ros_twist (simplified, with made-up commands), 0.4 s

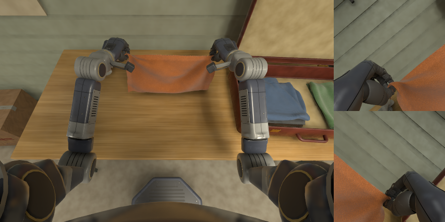R 632 -195 1040, 49 9 -86, 85 15 50, 0, tips 15 40 124, 21 50 126, 6 51 127, -13 47 122, -28 48 109. L 632 174 1043, 50 -9 -86, -85 14 -50, 0, tips 18 -46 122, 21 -61 126, 4 -56 124, -12 -53 122, -27 -55 109. Base. Head 0 60. Camera 100 0 1500, 50 0 -87, 0 -100 0

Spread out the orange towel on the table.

right_twist: {linear: {x: -0.100, y: -0.001, z: -0.081}, angular: {x: 0.00, y: 0.00, z: 0.00}}
right_gripper: {position: 0.000}
right_thumb: {thumb_x: 0.000, thumb_y: 0.000, thumb_z: 0.000}
right_index: {index_x: 0.000, index_y: 0.000, index_z: 0.000}
right_middle: {middle_x: 0.000, middle_y: 0.000, middle_z: 0.000}
right_ring: {ring_x: 0.000, ring_y: 0.000, ring_z: 0.000}
right_little: {little_x: 0.000, little_y: 0.000, little_z: 0.000}
left_twist: {linear: {x: -0.100, y: -0.001, z: -0.082}, angular: {x: 0.00, y: 0.00, z: 0.00}}
left_gripper: {position: 0.000}
left_thumb: {thumb_x: 0.000, thumb_y: 0.000, thumb_z: 0.000}
left_index: {index_x: 0.000, index_y: 0.000, index_z: 0.000}
left_middle: {middle_x: 0.000, middle_y: 0.000, middle_z: 0.000}
left_ring: {ring_x: 0.000, ring_y: 0.000, ring_z: 0.000}
left_little: {little_x: 0.000, little_y: 0.000, little_z: 0.000}
cmd_vel: {linear: {x: 0.000, y: 0.000}, angular: {z: 0.000}}
head: {pan: 0.00, tilt: 0.00}
